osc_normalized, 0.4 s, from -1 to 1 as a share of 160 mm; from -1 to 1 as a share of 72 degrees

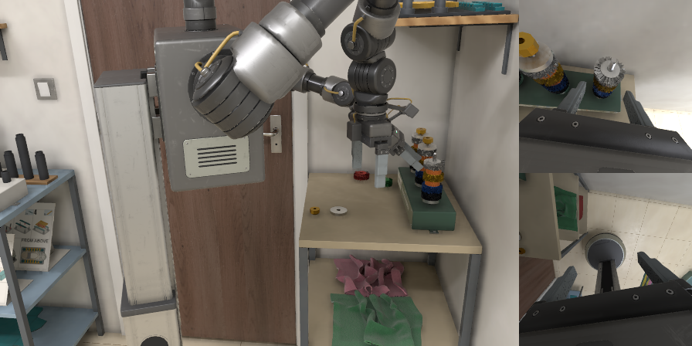R 377 -89 298, 0 0 -100, 0 -100 0, 110. L 668 214 188, 67 -32 -67, -43 -90 0, 68. Base. Camera -36 -998 670, 18 92 -35, 98 -20 -4

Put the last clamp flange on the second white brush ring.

[0.000, 0.000, 0.000, 0.000, 0.000, 0.000, -1.00, -0.481, 0.270, -0.175, 0.001, -0.001, -0.006, -0.19, 0.000, 0.000, 0.000]
